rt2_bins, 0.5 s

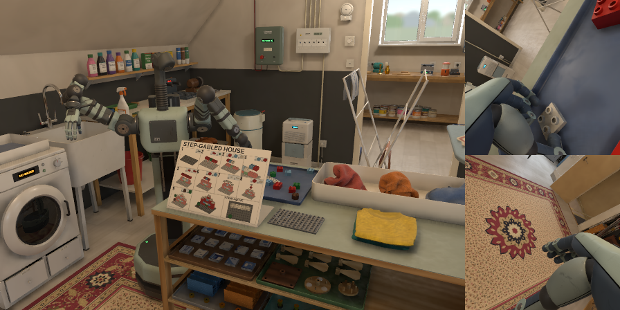R 436 -356 291, 0 0 -100, 100 0 0, 81, tips 13 -10 103, 18 89 104, 3 90 105, -11 90 102. L 225 481 11, -2 -2 -100, 71 -70 0, 28, tips 13 -11 90, 13 -68 92, 5 -37 62, -9 -34 55. Base. Camera 2085 174 701, -94 10 -31, 11 99 -2

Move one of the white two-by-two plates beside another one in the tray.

0 128 128 128 128 128 128 0 128 128 128 128 128 128 128 128 128 128 128 128 128 128 122 128 128 128 166 128 128 128 128 129 128 128 128 128 128 128 128 128 128 128
